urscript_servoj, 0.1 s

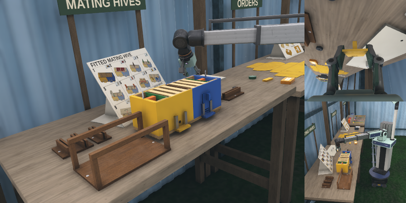R joints 26 92 197 197 -24 -102 99, 743 -433 103, -34 -29 -90, 77 -63 -9, 45. Torso joints 644. Camera 1206 748 408, -19 -93 -31, -97 23 -10
servoj([0.4458, 1.5982, 0.197, 0.197, -0.4269, -1.7785, 1.7338])
rq_move(137)
set_torso([0.644])

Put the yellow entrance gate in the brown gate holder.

servoj([0.4445, 1.6135, 0.184, 0.184, -0.4270, -1.7372, 1.4440])
rq_move(163)
